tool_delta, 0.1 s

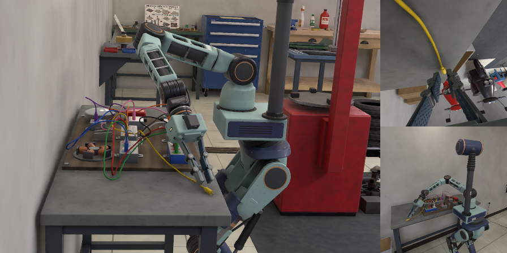R 63 509 1422, 35 68 -64, 88 0 48, 18. Base. Camera 548, 1 25 97, 100 -5 0

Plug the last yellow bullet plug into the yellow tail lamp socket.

R502501514500500499500 B500500500
